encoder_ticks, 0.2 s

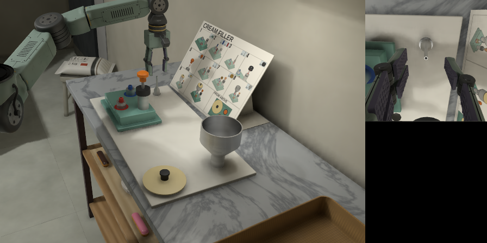R joints -46 107 84 69 76 101 77, 824 103 124, 0 0 -100, 98 -21 0, 53. Torso joints 585. Camera 79 -909 664, 56 64 -53, 77 -64 5
1527,3265,3008,2831,2915,3197,2921,53,585

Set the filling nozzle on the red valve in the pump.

1530,3265,3009,2826,2915,3199,2927,53,585
